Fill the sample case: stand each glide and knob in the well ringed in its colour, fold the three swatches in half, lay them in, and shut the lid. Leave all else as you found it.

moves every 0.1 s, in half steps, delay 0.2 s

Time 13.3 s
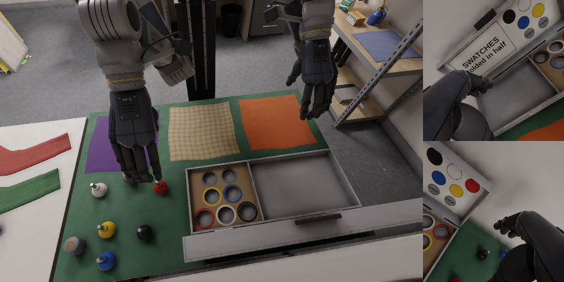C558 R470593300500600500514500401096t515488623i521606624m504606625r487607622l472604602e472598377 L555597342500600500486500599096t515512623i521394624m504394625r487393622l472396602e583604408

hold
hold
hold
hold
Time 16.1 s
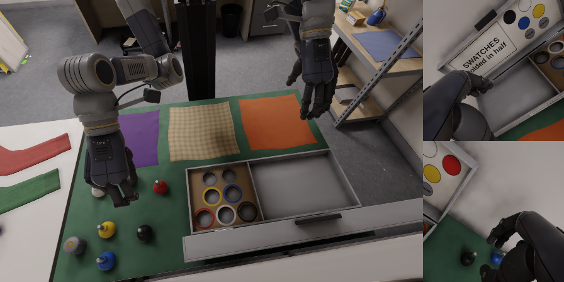C558 R455610287501600491515491402031t516526623i523571625m506573624r490540565l479539559e463605378 L555597342500600500486500599096t515512623i521394624m504394625r487393622l472396602e583604408

R491542477t500498500
R495542477494500499500
R497544477
R497546477496500499500
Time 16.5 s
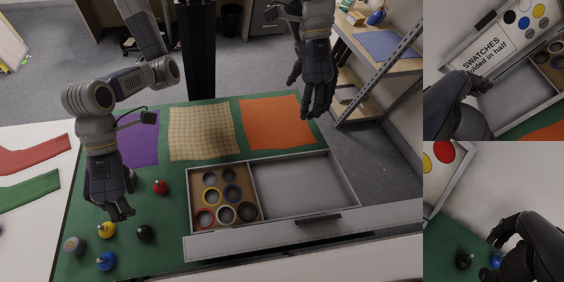C558 R452619281502599488515487402038t515521624i524573625m506573625r490540566l479539559e460607379 L555597342500600500486500599096t515512623i521394624m504394625r487393622l472396602e583604408

R497546475496500499500
R499544478496500499500
R501538482496500499500e503498496
R500530486
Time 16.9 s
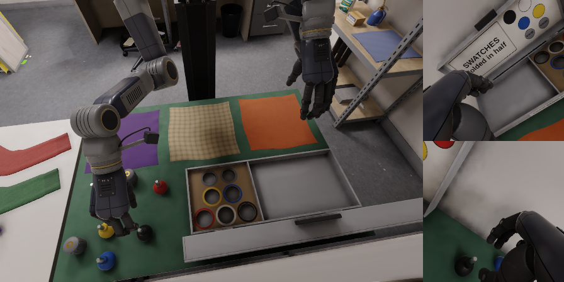C558 R451629276502599485515485402038t515520624i524573625m506573625r490540566l479539559e458608380 L555597342500600500486500599096t515512623i521394624m504394625r487393622l472396602e583604408

R501520490
R499512496
R498504500
hold
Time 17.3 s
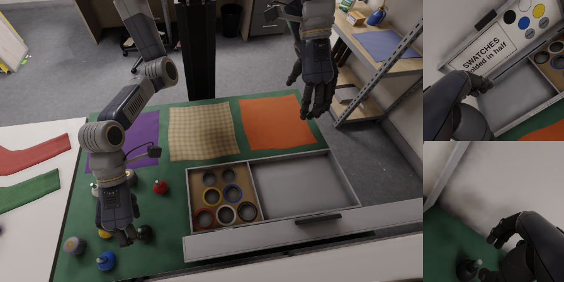C558 R452637272503599483515483403038t515520624i524573625m506573625r490540566l479539559e458608379 L555597342500600500486500599096t515512623i521394624m504394625r487393622l472396602e584604408

R500498502
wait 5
R497506504
R498516502
R498526502
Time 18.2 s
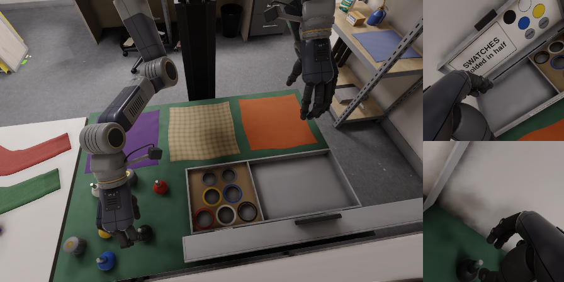C558 R452637272503599483515483403038t515520624i524573625m506573625r490540566l479539559e458608379 L555597342500600500486500599096t515512623i521394624m504394625r487393622l472396602e584604408

R500530502498500500500
R500528502
R500526502
R498520502
